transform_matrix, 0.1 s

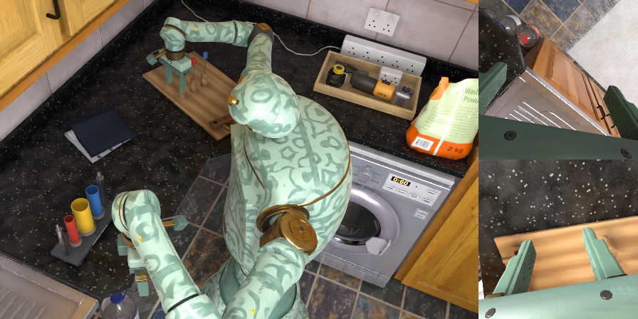R 264 -512 183, -1 0 -100, 62 -78 -1, 54. L 377 239 296, 0 0 -100, 0 100 0, 110. Base. Camera 328 776 1256, -16 -65 -75, -99 14 9
right matrix: 0.785 0.620 -0.007 0.264 0.620 -0.785 0.004 -0.512 -0.003 -0.007 -1.000 0.183; gripper: 0.054
left matrix: -1.000 -0.001 -0.001 0.377 -0.001 1.000 -0.002 0.239 0.001 -0.002 -1.000 0.296; gripper: 0.110
base: 0.000 0.000 0.000

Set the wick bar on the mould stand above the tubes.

right matrix: 0.774 0.634 -0.007 0.217 0.634 -0.774 0.004 -0.541 -0.003 -0.007 -1.000 0.172; gripper: 0.057
left matrix: -1.000 -0.001 0.000 0.377 -0.001 1.000 -0.001 0.239 0.000 -0.001 -1.000 0.296
